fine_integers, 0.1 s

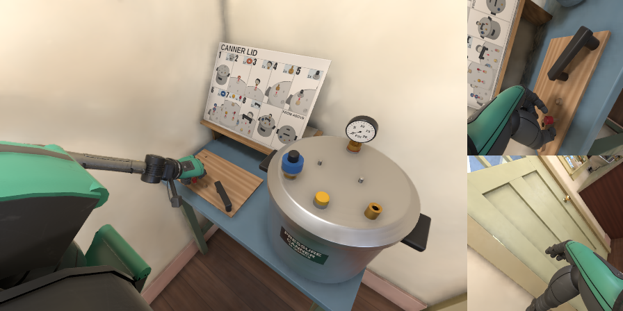R 365 -452 282, 96 22 -16, 23 -97 6, 96, tips 15 -12 123, 21 106 124, 4 106 125, -13 107 122, -28 104 102. L 390 490 44, 16 39 -91, -93 37 0, 16, tips 15 -25 124, 15 -69 125, 6 -43 74, -10 -40 66, -21 -39 60. Base. Head 38 38. Camera 121 53 605, 54 48 -69, 61 -79 -7
36489,-45176,28209,-22986,-3296,-19597,9600,1495,-1203,12306,2111,10564,12424,395,10633,12532,-1254,10668,12163,-2813,10436,10223,39027,49044,4367,-15433,22844,3382,1647,1483,-2454,12439,1498,-6883,12520,648,-4318,7387,-956,-3983,6615,-2125,-3900,5966,0,0,0,6590,6613

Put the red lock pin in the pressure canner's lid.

36484,-45179,28211,-22984,-3296,-19600,9600,1492,-1200,12307,2112,10562,12425,393,10631,12533,-1256,10666,12164,-2814,10435,10224,39031,49050,4337,-15430,22840,3388,1640,1486,-2609,12439,1492,-6781,12518,643,-4323,7402,-961,-3983,6621,-2106,-3902,5976,7,0,0,6588,6613
